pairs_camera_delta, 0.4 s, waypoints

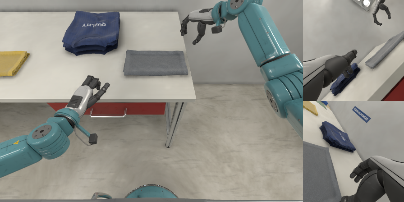R 158 -267 602, -12 40 91, -64 -74 23, 47, tips 15 16 124, 22 78 126, 4 78 126. L -203 -15 537, 8 -4 100, -12 99 5, 0, tips 65 -95 80, 23 -81 105, 4 -84 111. Base. Head 0 56. Camera 1298, 0 -56 -83

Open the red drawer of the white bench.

R: position x=+2 y=-9 z=-1 rotation rx=+0.4 ry=-4.1 rz=-4.3 grip=+3 thumb thumb_x=+1 thumb_y=-2 thumb_z=+0 index index_x=+0 index_y=+2 index_z=+0 middle middle_x=+0 middle_y=+2 middle_z=+0 | L: position x=-15 y=+65 z=+25 rotation rx=+9.8 ry=-1.3 rz=-4.4 thumb thumb_x=+0 thumb_y=-1 thumb_z=+1 index index_x=+0 index_y=+0 index_z=-1 middle middle_x=+0 middle_y=+0 middle_z=+0 | base forward=+0 left=+0 turn_left=+0.0
